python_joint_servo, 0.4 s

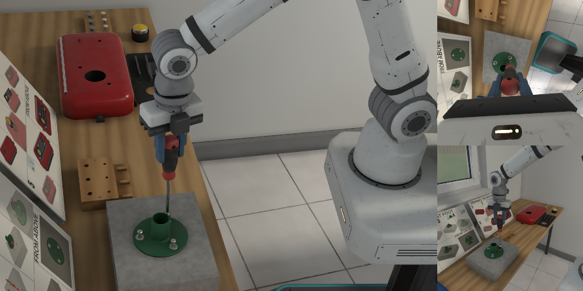R joints -12 20 106 -1 53 76, 546 99 266, 1 -1 -100, -90 -44 0, 31. Torso joints 507. Base. Camera 573 1061 1065, -10 -77 -63, -100 6 7
arm.servo_j([-0.206, 0.357, 1.852, -0.016, 0.929, 1.327])
arm.gripper.move(0.031)
torso.move(0.507)
base.move(0.000, 0.000, 0.000)

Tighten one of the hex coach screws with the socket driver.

arm.servo_j([-0.202, 0.362, 1.845, 0.001, 0.927, 2.313])
arm.gripper.move(0.000)
